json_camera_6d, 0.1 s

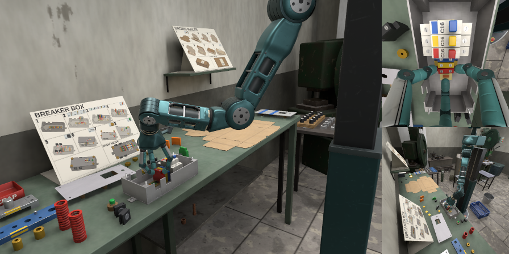R -124 150 887, 9 94 33, 35 28 -89, 33, tips 0 -29 153, 27 16 152, -13 7 148. Base. Camera 433, -6 -96 -27
{"arm": {"position": [-0.124, 0.150, 0.887], "rotation": [0.932, -0.195, 0.306, 0.352, 0.279, -0.893], "gripper": 0.033, "thumb": [0.000, -0.029, 0.153], "index": [0.027, 0.016, 0.152], "middle": [-0.013, 0.007, 0.148]}, "base": [0.000, 0.000, 0.000]}

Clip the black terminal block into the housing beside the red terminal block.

{"arm": {"position": [-0.124, 0.150, 0.886], "rotation": [0.932, -0.194, 0.307, 0.352, 0.279, -0.893], "gripper": 0.040, "thumb": [0.000, -0.029, 0.153], "index": [0.027, 0.016, 0.153], "middle": [-0.022, 0.012, 0.151]}, "base": [0.000, 0.000, 0.000]}
